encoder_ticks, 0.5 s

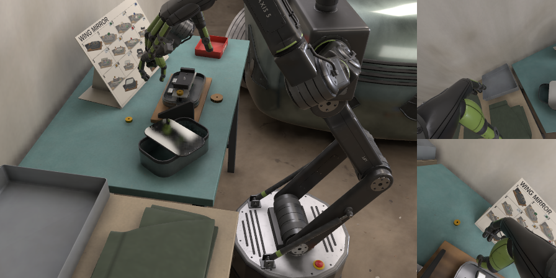R joints 105 34 -115 103 -121 70 -86, 547 -153 958, -1 -1 -100, 96 -26 -1, 38, tips 15 20 125, 23 73 125, 6 72 126, -10 40 66, -21 39 60. L joints 126 55 -68 75 84 -110 19, 460 382 1352, 0 0 -100, -100 0 0, 96, tips 15 12 123, 21 -106 124, 4 -106 125, -13 -107 122, -28 -104 102. Torso joints 430. Base. Camera 480 1217 1791, -7 -77 -63, -100 9 1
3238,2436,736,3224,675,2842,1067,38,15,20,125,23,73,125,6,72,126,-10,40,66,-21,39,60,3481,2670,1269,2900,3001,799,2264,96,15,12,123,21,-106,124,4,-106,125,-13,-107,122,-28,-104,102,430,0,0,2048

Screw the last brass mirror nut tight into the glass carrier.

3163,2237,765,2894,733,2780,956,28,16,29,123,23,68,125,6,67,124,-10,41,65,-21,39,58,3481,2670,1270,2902,3001,798,2266,96,15,12,123,21,-106,124,4,-106,125,-13,-107,122,-28,-104,102,430,0,0,2048
